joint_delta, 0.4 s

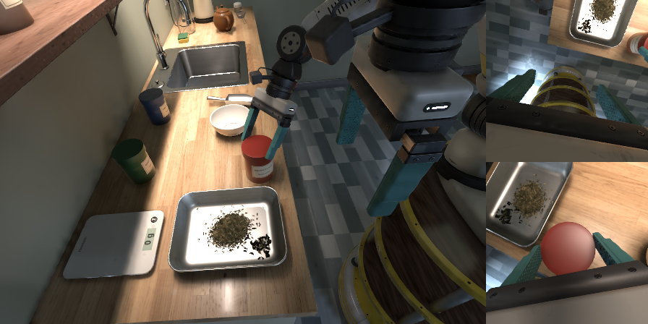R joints -1 23 -15 103 34 38 -75, 667 -201 1031, 40 30 -86, 60 -80 0, 91. L joints -16 14 1 79 -9 90 17, 545 83 1243, 0 0 -100, 0 -100 0, 110. Camera 685 286 1487, 4 -68 -73, -100 3 -9

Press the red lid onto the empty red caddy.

R506517507503509485489490 L501502500498500500499500
